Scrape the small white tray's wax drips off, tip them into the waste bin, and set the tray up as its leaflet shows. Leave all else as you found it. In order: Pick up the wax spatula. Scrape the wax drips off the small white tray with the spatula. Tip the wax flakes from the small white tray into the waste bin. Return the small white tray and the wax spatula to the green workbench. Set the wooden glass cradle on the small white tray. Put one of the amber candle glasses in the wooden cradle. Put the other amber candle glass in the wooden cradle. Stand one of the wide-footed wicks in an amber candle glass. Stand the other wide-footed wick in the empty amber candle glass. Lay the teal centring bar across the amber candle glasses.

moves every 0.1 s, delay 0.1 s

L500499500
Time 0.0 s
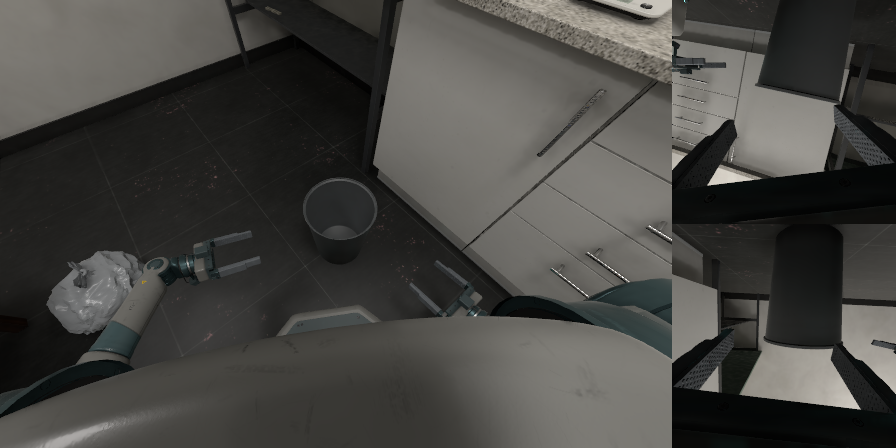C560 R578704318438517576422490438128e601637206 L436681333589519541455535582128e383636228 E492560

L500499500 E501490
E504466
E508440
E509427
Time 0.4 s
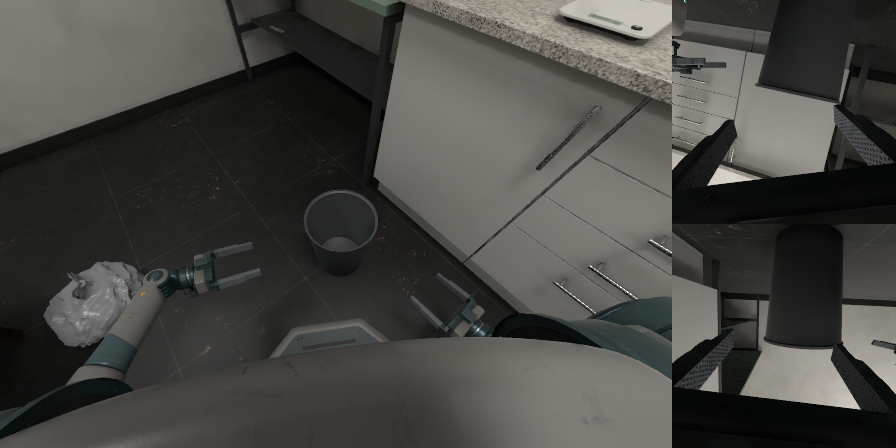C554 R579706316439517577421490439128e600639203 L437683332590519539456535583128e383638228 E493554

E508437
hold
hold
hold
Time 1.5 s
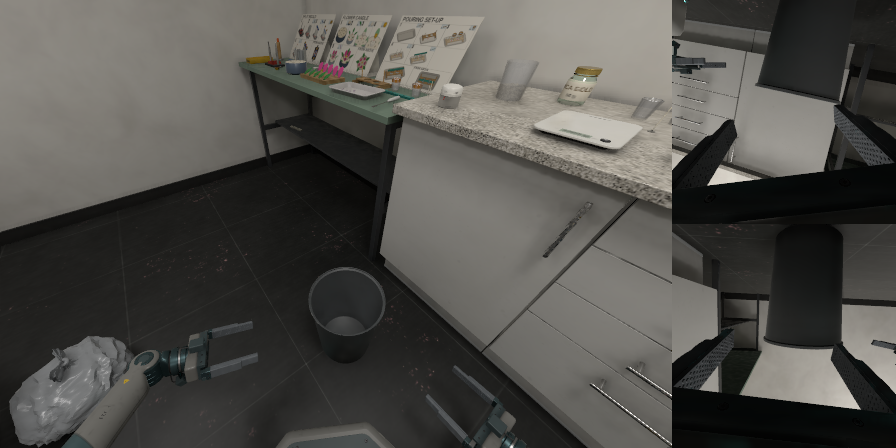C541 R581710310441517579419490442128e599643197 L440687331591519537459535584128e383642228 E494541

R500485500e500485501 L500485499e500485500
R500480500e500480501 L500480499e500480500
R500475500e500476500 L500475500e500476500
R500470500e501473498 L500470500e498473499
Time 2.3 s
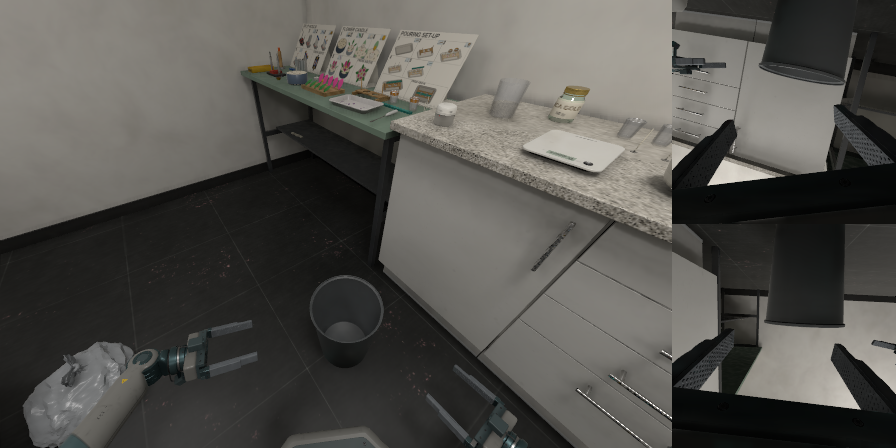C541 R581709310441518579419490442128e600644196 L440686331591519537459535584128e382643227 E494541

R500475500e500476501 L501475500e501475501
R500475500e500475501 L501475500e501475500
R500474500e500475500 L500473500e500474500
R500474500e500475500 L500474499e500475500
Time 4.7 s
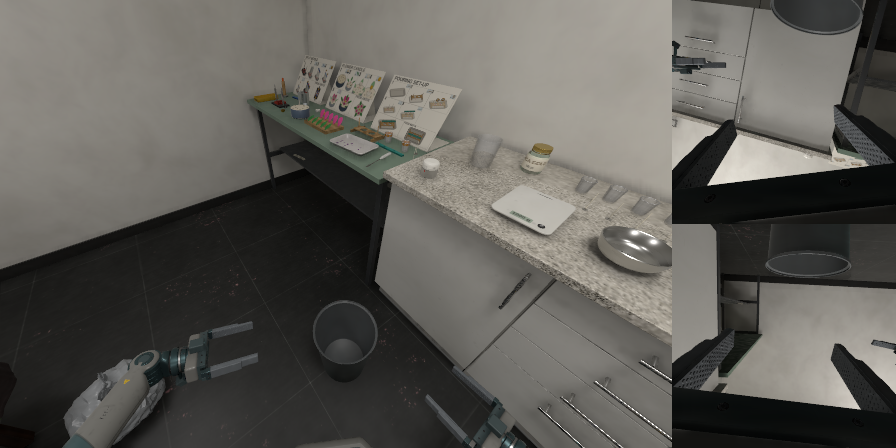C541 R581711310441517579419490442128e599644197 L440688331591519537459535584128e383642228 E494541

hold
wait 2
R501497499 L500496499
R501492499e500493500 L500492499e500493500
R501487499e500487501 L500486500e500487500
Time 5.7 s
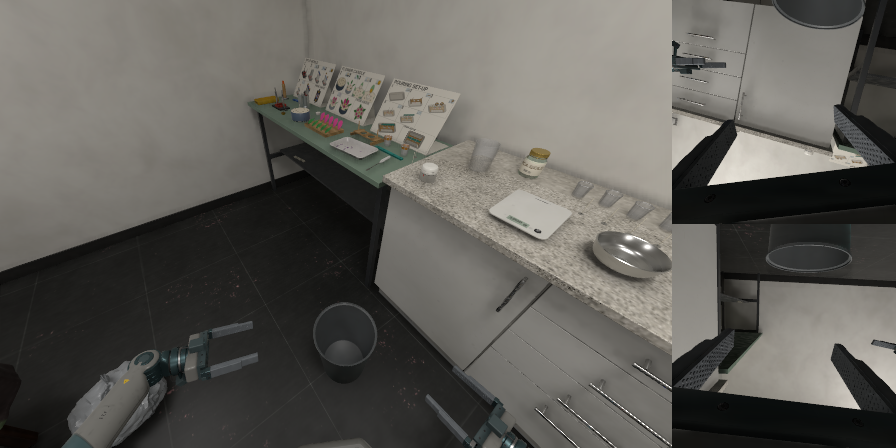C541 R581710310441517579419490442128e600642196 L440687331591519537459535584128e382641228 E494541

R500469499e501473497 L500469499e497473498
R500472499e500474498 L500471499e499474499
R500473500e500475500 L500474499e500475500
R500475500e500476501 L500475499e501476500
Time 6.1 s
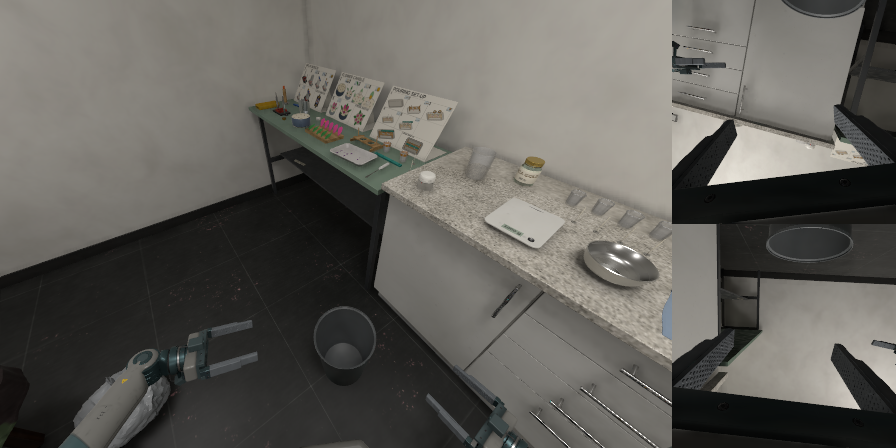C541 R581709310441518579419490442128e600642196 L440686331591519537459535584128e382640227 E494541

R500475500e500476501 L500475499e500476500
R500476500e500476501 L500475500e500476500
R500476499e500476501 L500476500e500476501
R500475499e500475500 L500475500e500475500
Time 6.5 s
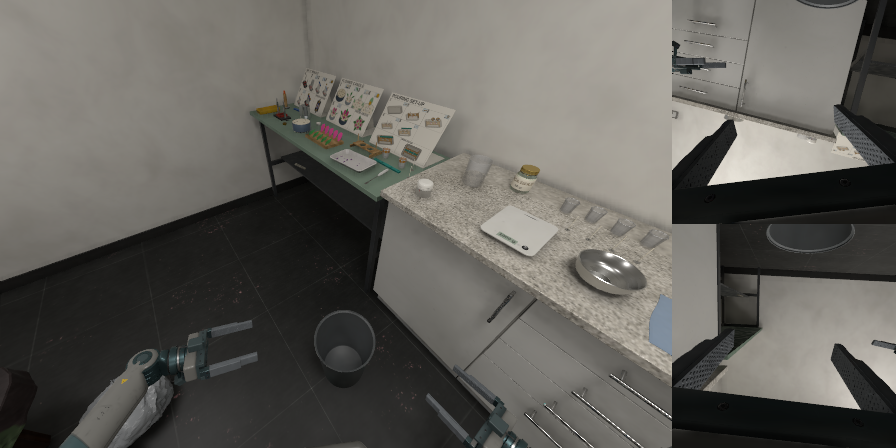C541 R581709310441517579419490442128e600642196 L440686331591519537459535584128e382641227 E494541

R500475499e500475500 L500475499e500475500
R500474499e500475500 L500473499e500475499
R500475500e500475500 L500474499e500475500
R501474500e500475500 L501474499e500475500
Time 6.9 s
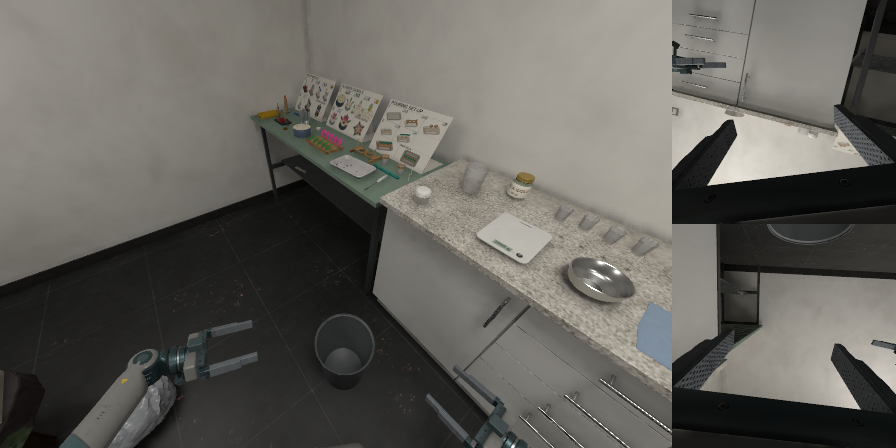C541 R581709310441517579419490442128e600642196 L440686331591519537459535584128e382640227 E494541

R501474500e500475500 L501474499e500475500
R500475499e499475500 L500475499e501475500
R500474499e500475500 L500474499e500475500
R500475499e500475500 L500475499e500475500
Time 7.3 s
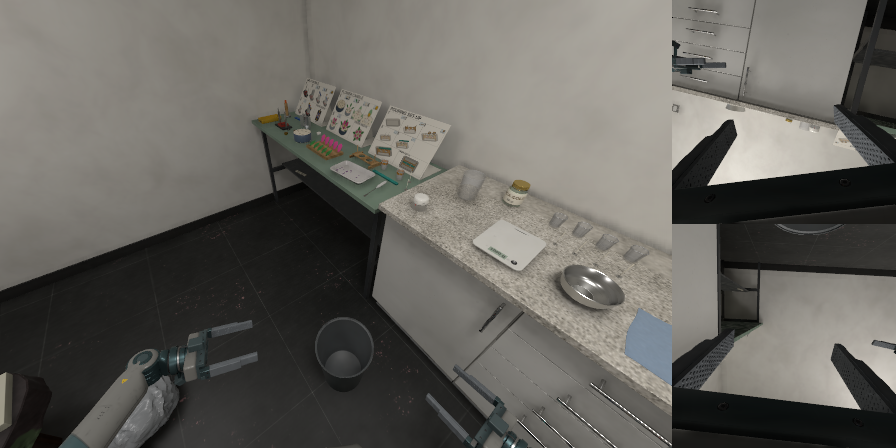C541 R581709310441518579419490442128e600643196 L440686331591519537459535584128e382642227 E494541

R500474499e500475500 L500474500e500475500
R500475499e500475501 L500475500e501475501
R500474499e500475500 L500474500e500475500
R500475500e500476500 L501474499e500475500
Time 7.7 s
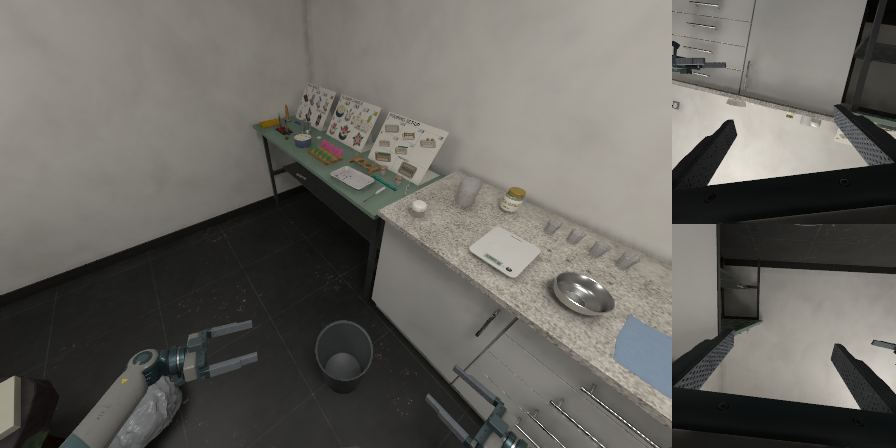C541 R581709310441517579419490442128e600642196 L440686331591519537459535584128e382641227 E494541

R500476500e499476501 L501476499e500476500
R501479500e498477503 L500479499e502477501
R501484499e498481504 L500484499e503481502
R500491499e499488503 L500490500e502488501
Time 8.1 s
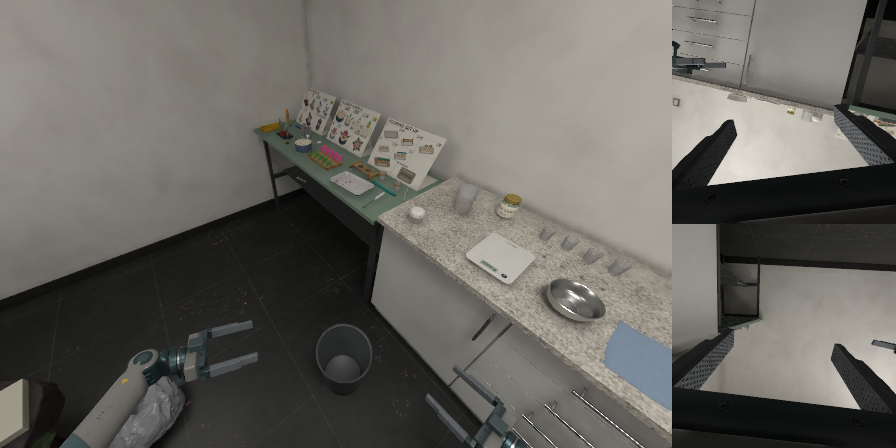C541 R581710310441517579419490442128e600642197 L440687331591519537459535584128e382641228 E494541

R500496499
hold
hold
L500498499
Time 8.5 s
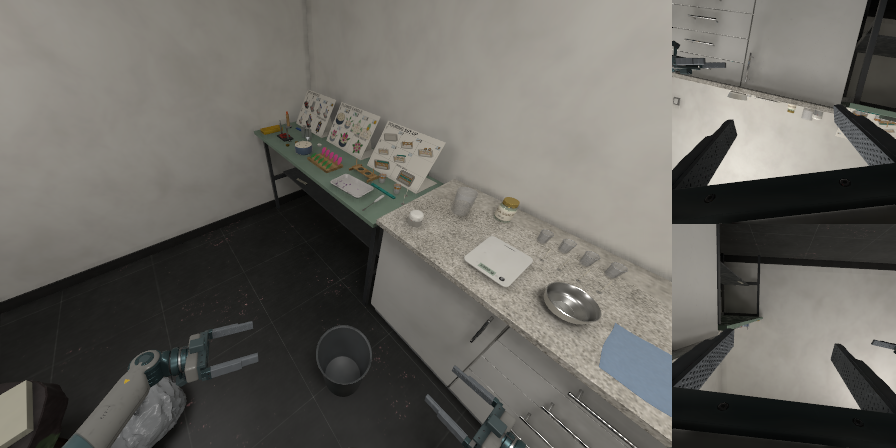C541 R581711310441517579419490442128e600644197 L440688331591519537459535584128e383642228 E494541

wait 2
R504493510499502502500 L501495508499497498460
R508486522499504505500 L502491518497494495460
R512476538497506509500 L503486531494490491460
R514470549496508512500 L503483539492487489460
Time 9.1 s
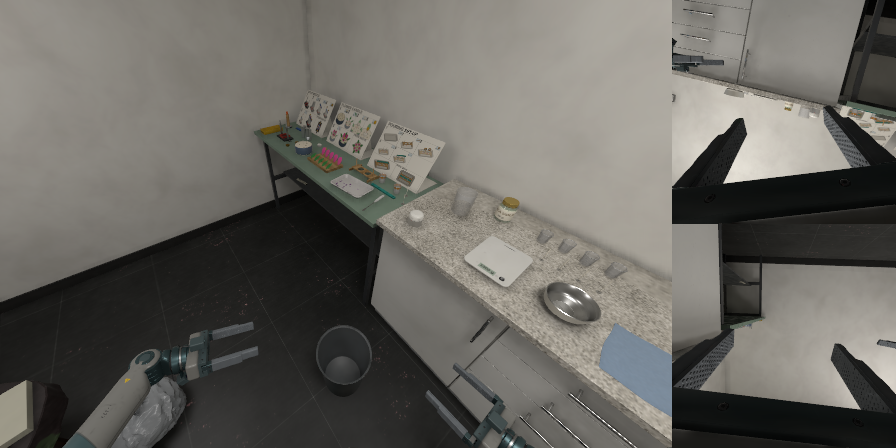C541 R583708315443516580418487444128e601644199 L440686335590516541456538581087e385643230 E494541

R515465556495509514500 L502481544490485487460
R515462556495510516500 L501481545490484486480
R514459555495510517500 L500481544490485485500
R512458553495510519500 L498482542490485485500
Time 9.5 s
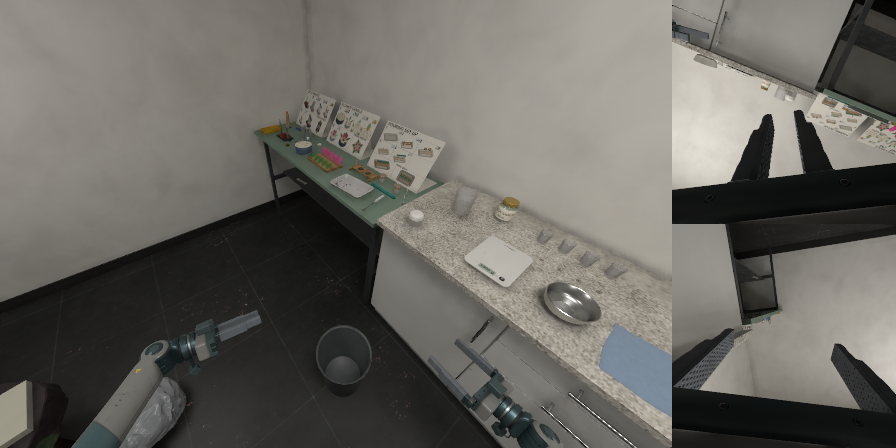C541 R587697332448513585417471453128e605645205 L440680348585509553451553570028e388645233 E494541

R510458551495510519500 L497482540490486485500
R508458548494509520500 L496484539489486485500
R506459544494508520500 L495485538489487484500
R505460540494507521500 L495486537489487484500
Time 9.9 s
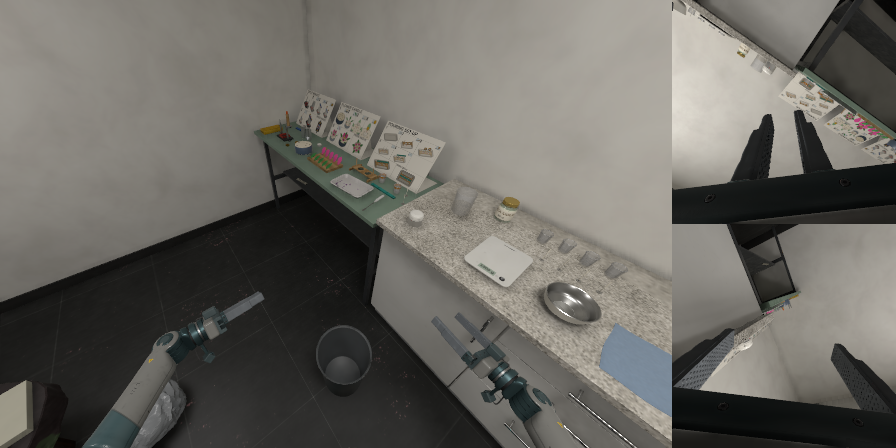C541 R591681353457507590423446467128e613644215 L439674365574501567453572551028e394648239 E494541

R503462537494507521500 L495488535489487484500
R502463534493507521500 L494489534489488484500
R500465531493506521500 L493489533489488484500
R498466529493506521500 L493491532489489483500
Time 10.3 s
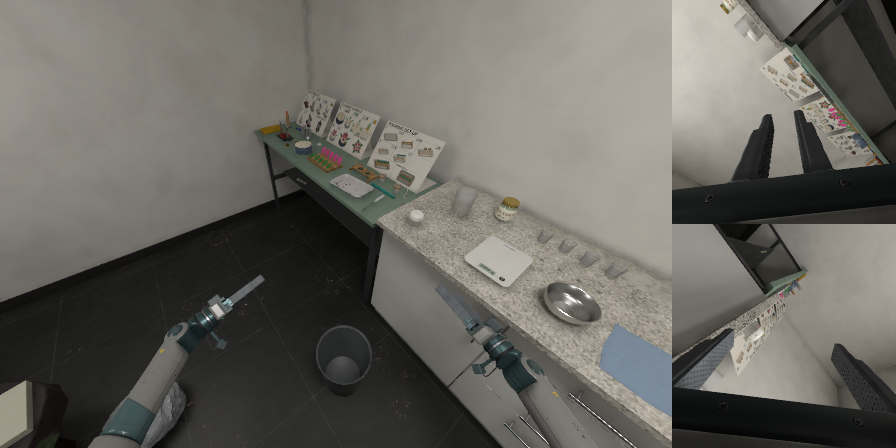C541 R592668367463505593437425479128e620641223 L437670378563497578463586534028e398649244 E494541

R497468526493505521500 L494492531489489483500
R496470524493505521500 L494494530488490483500
R496472522492505521500 L494495528488490483500
R495474520492505521500 L493496527488490483500
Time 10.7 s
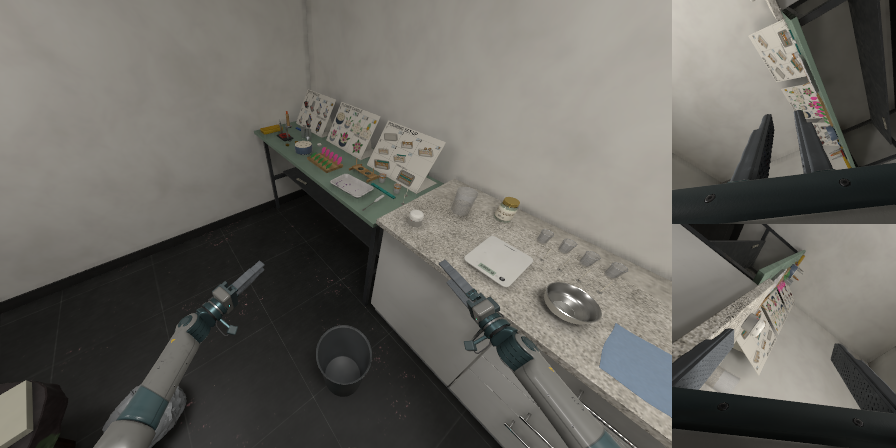C541 R591658375468505594456411489128e625639229 L435668388553496585477595519028e400649248 E494541

R494476518491504520500 L495498525488490482500
R493477516491504520500 L495498525488490482500
R492478514491504520500 L496499524489491483500
R491481512491504520500 L497501523488491483500
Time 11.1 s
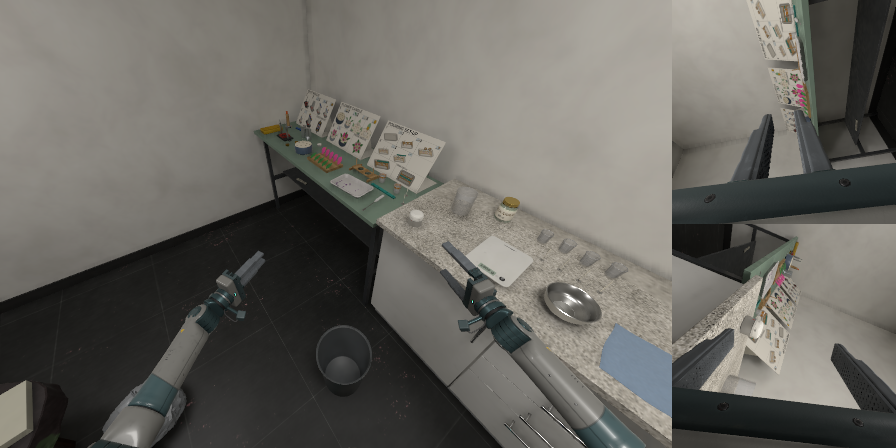C541 R589649383472508596483402503128e632634238 L433667399541499591500600501028e402648255 E494541

R491483510490504520500 L497502521488491483500
R490483509490505520500 L498503520488491482500
R490486507489505519500 L499503519488492482500
R489487506489505519500 L500505518488492482500
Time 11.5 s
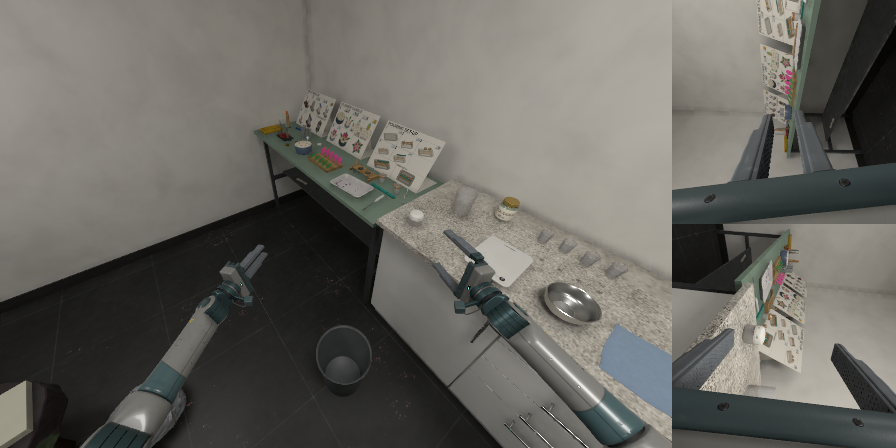C541 R586643387475513596508402516128e635631244 L432668407531505595523597488028e402646261 E494541

R489489504489504519500e500498515 L500506517487492483500
R488491503489505519500e498501514 L502507516487492483500
R488492500488505519500e496502514 L503507515487492483500
R487493499488505518500e496503514 L505508513487492483500
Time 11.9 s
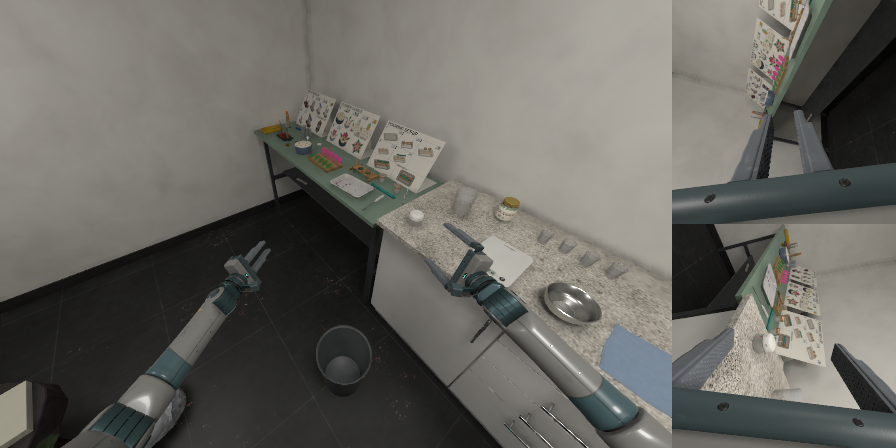C541 R582640389477521595533410528128e634631249 L433670413524513596545586477028e401643268 E494541

R487495497487506518500e494504513 L506508512487493482500
R487497496487506517500e492505513 L507508511487493483500
R487499494486507517500 L508509510487493483500
R488499493487507516500 L509510508487493484500
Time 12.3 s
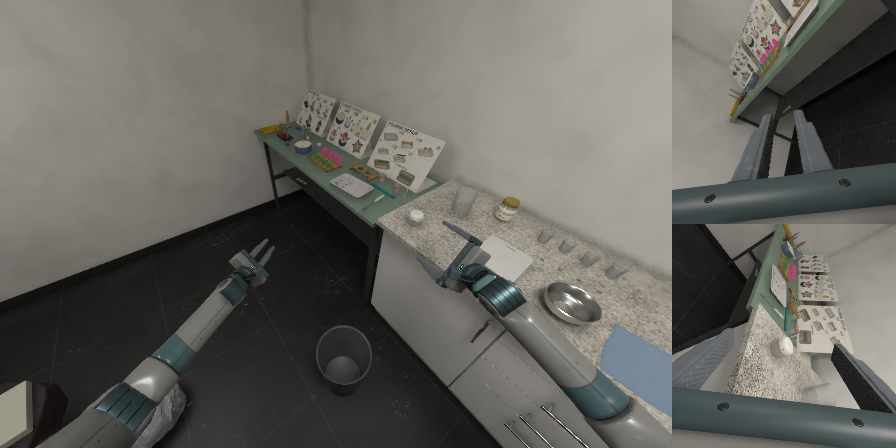C541 R578639388478531592554425538128e632633252 L435674418519524595565570470028e400639274 E494541

R491499494491505511500 L507506504491495489500
hold
hold
L499499499499500500500
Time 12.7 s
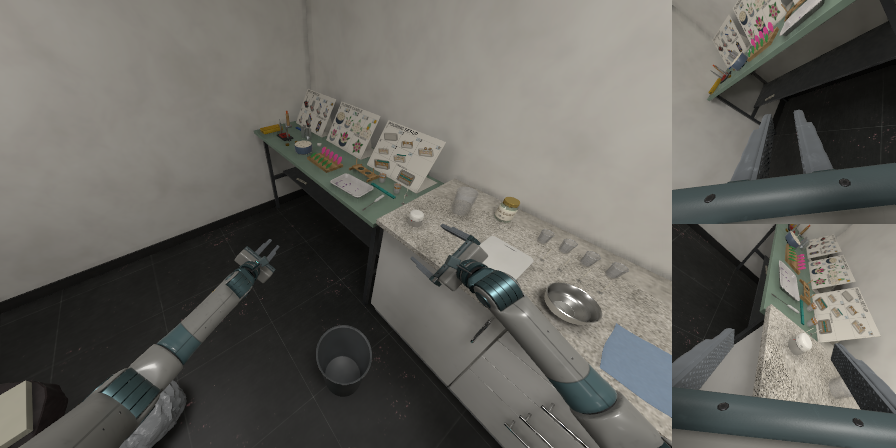C541 R575639387479538590564436542128e629635254 L437676420517531594574558468028e400638277 E494541

L499499499
hold
hold
hold
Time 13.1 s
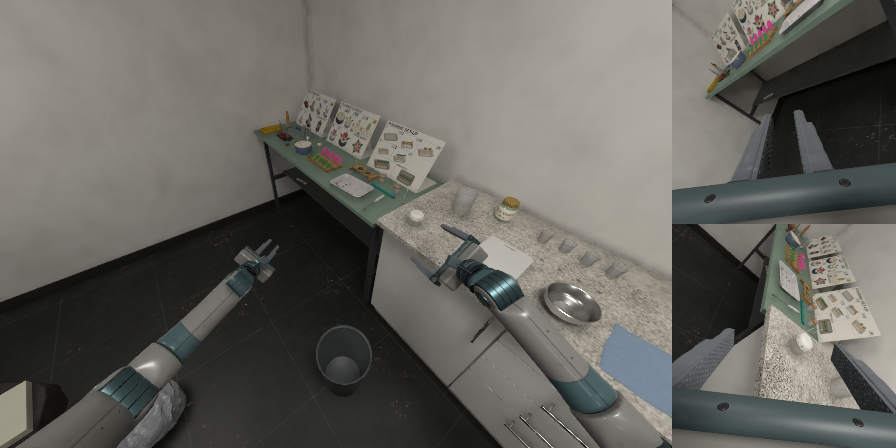C541 R575639387479538590564436542128e629635254 L437676420517531593574558467028e399637278 E494541

hold
R500498498 L500498498
R500498497 L500497498
hold
R499498498
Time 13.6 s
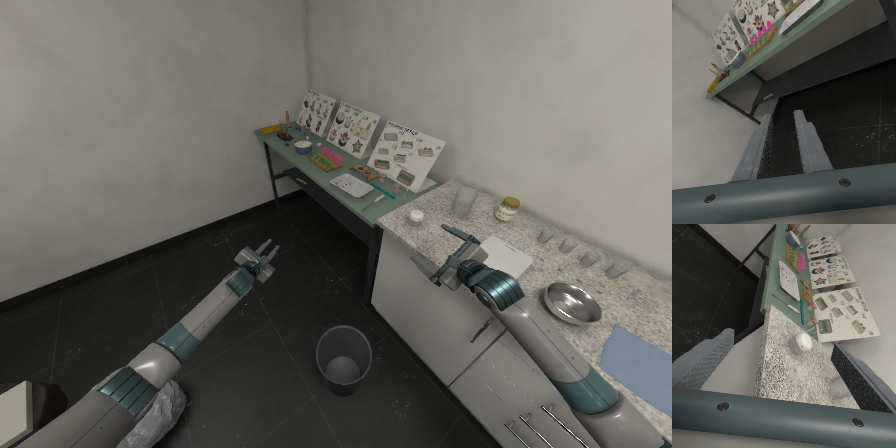C541 R575638386479538590564436542128e630634254 L437676420517531593574558467028e399637278 E494541

hold
hold
R495500495495503505500 L504503501496498494500
R491502491489506510500 L509507503491495488500
R488503487486508514500 L514509504487493484500
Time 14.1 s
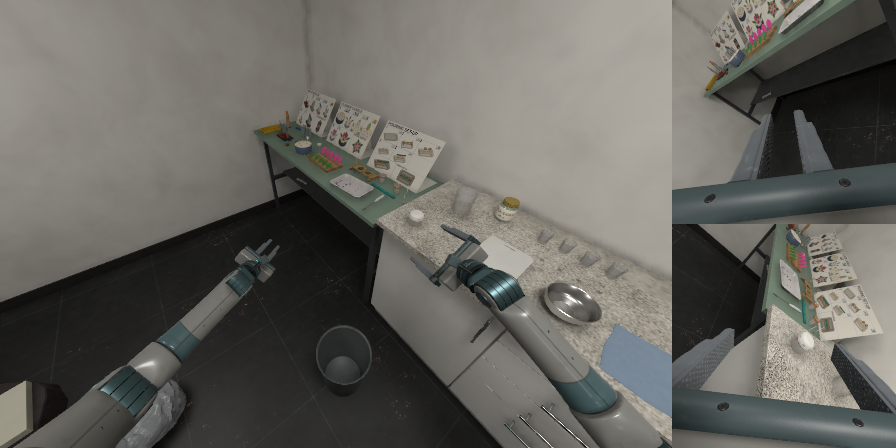C541 R574639385479542589569442543128e628636255 L439677420517534592579552467028e400636279 E494541

R488505485485509514500 L515510503485492484500
R488506483484510514500 L517510501485492484500
R489506481484510513500 L518510499485493484500
R489507479484511512500 L520509498484493484500
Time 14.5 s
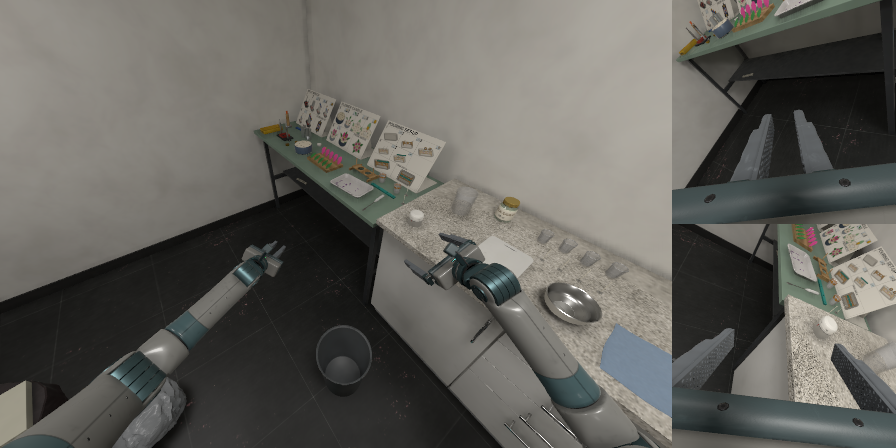C541 R570641380481555582583464543128e622639258 L445681421516547587590529468028e402633285 E494541

R489507477484511511500 L521508497484493485500
R489507476483512510500 L522508495483493486500
R489508474483513509500 L523508492483493486500
R489508473483514508500 L525506491483492486500
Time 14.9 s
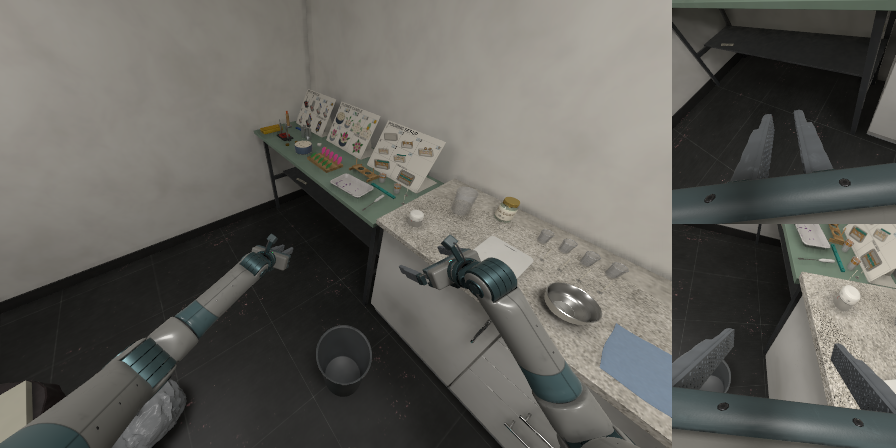C541 R566644371484568572592484536128e615643262 L453684420519560578596505473028e406631291 E494541

R488508471483514507500 L525505489483492487500
R486508470482514506500 L526504487482492487500e515492516
R483507469482514505500 L527503486482493488500
R473505471482513503500 L527502484481493488500
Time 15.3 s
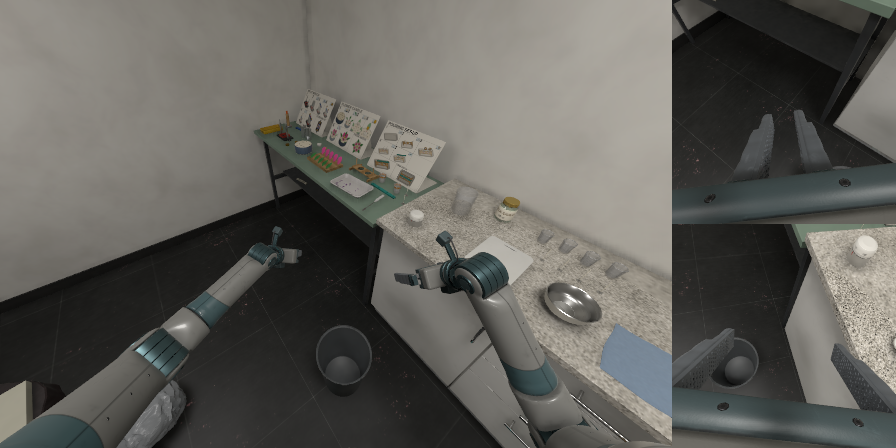C541 R562647361490581558598498521128e605647268 L462686417523572565597484484028e411629295 E494541

R464501474484511501500e471499540 L528501481481493489500
R460497483489506499500e488489543 L527499480481493490500
R465495492494501498500e502483539 L528497478480493491500
R478497498e505486526 L528496476479493492500
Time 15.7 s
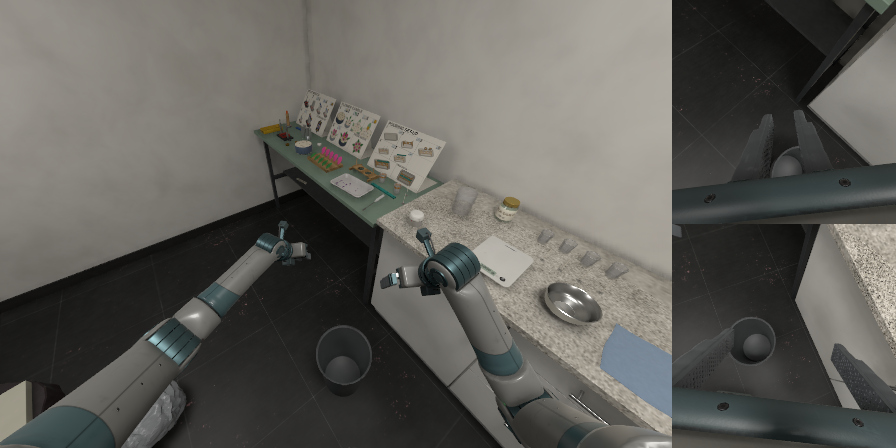C541 R549647354495588547599500511128e599645280 L472687410528582549595469498028e417627299 E494541

R489498499 L529493474479493492500
R496499499499499501500 L528491472479493493500
L527489470479493494500
R499499499 L525487468478493496500
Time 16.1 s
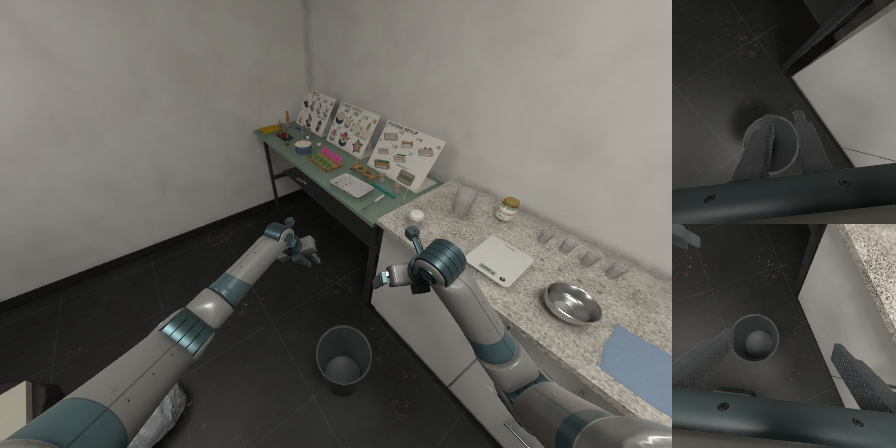C541 R546647354494589545599500513128e599643283 L482684401532590530591462515028e423625303 E494541

L524485467478494497500
L523483465478494498500
L522481464477494499500
L520477463477495500500
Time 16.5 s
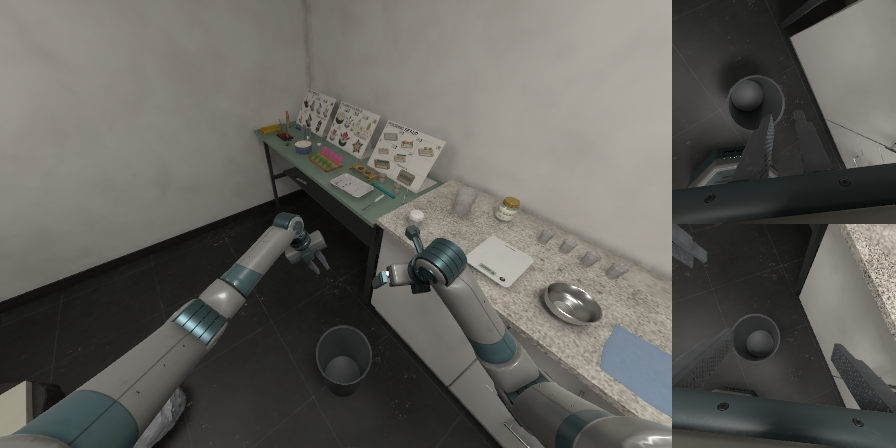C541 R546647354494589545599500513128e599643283 L491679389534594507588466532028e430622307 E494541

L518475462477495501500
L515473460477495503500
L513470460477496505500
L510467460478497506500e517481515
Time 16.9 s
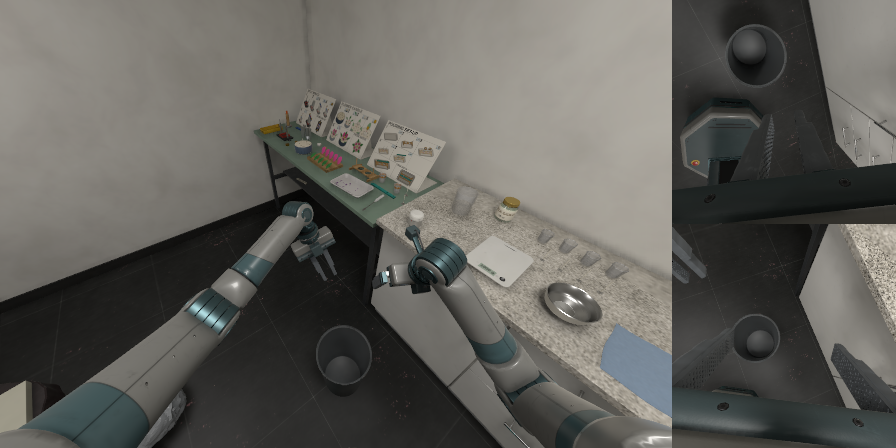C541 R546647354494589545599500513128e599643283 L497670375531593483586479546028e437618311 E494541

L508467461479498507500e510477517
L504470467482498507500e504476517
L502476475486499506500e502477515
L499485485491499503500
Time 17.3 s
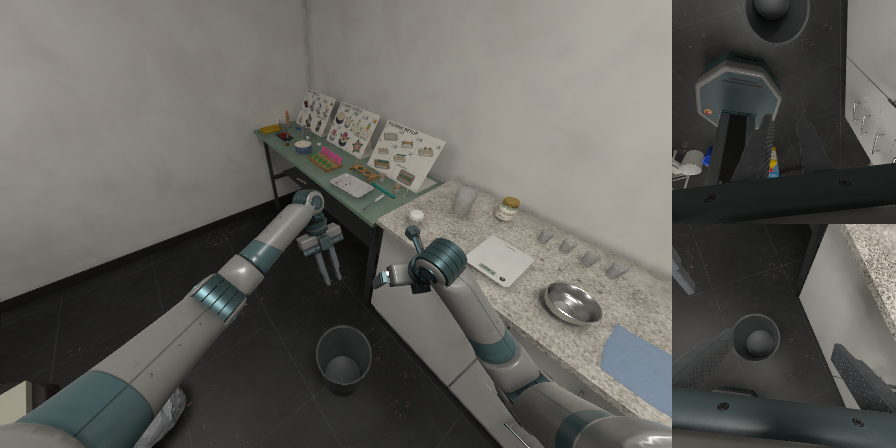C541 R546647354494589545599500513128e599643283 L499659364525590463586497551028e438611316 E494541

L499492493
hold
hold
hold
hold
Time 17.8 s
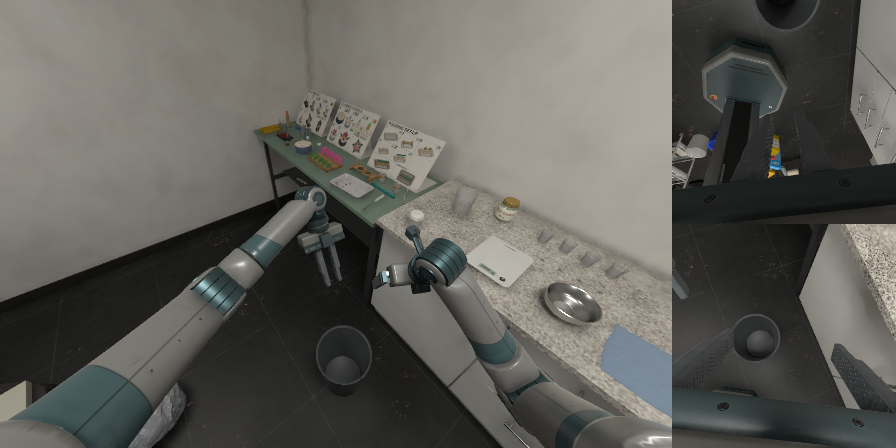C541 R546647354494589545599500513128e599643283 L499658362524588460586500551028e438609317 E494541

B502503498
B505507495
B509513491
L497500500500500500500 B513518487
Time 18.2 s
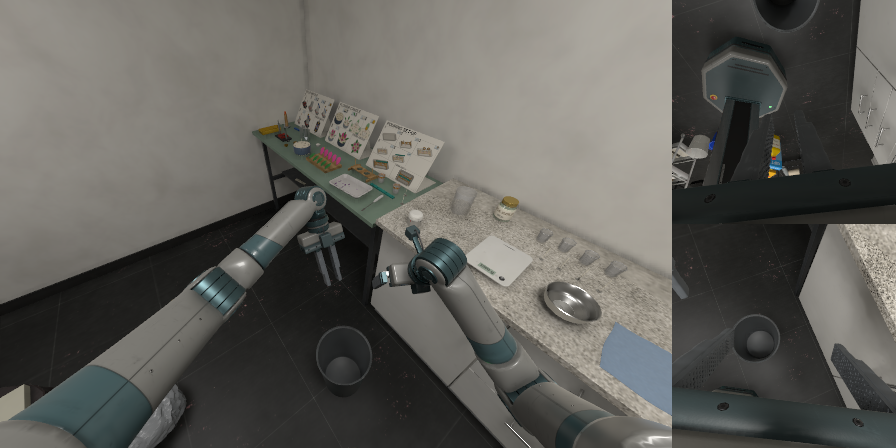C541 R546647355494589545599501513128e599643284 L499658363524588460586500551028e438609317 E494541

B517523483
B520527480
B524532477
B527536473
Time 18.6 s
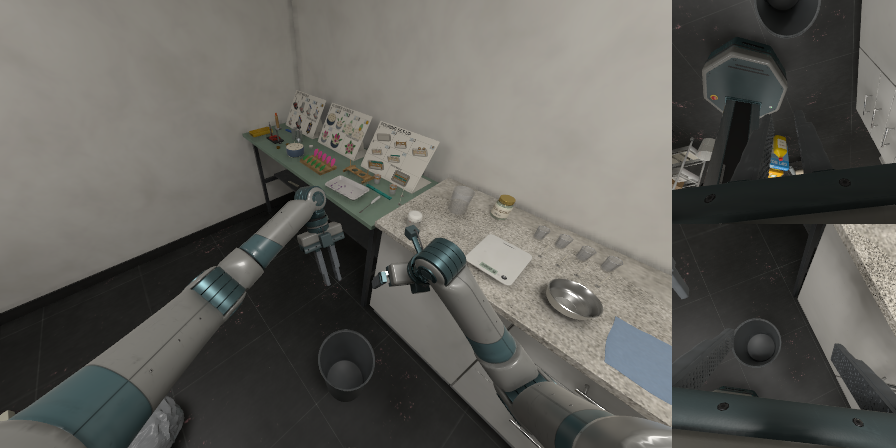C541 R546647355494589545599500513128e598643284 L499658363524588460586500551028e438609318 E494541

B530540470
B533543468
B536547466
B538550463
